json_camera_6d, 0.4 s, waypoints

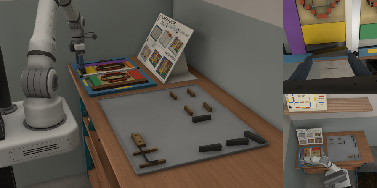R -326 -158 1790, 0 91 42, 37 39 -85, 79. Base. Camera 692, -1 -90 -43
{"arm": {"position": [-0.326, -0.158, 1.790], "rotation": [0.931, -0.156, 0.330, 0.365, 0.389, -0.846], "gripper": 0.079}, "base": [0.000, 0.000, 0.000]}

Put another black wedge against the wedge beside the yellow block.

{"arm": {"position": [-0.325, -0.151, 1.792], "rotation": [0.930, -0.157, 0.332, 0.367, 0.389, -0.845], "gripper": 0.072}, "base": [0.000, 0.000, 0.000]}
